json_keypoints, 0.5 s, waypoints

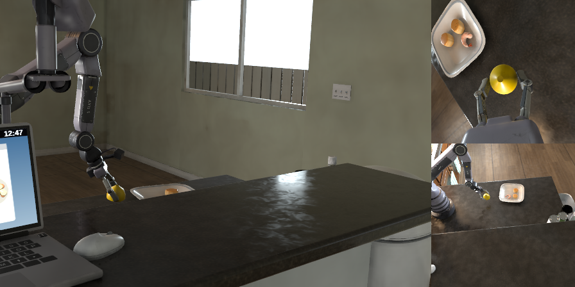R 391 38 86, 52 -5 -85, -48 -84 -25, 53. Camera -351 -1370 544, 62 77 -19, 78 -62 4
{"arm": {"points": [328.3, 44.4, 188.2, 408.3, 68.8, 94.8, 373.1, 7.9, 77.0]}}

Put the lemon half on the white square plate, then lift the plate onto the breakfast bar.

{"arm": {"points": [438.0, 52.2, 185.6, 498.2, 115.9, 97.8, 499.7, 56.0, 78.0]}}
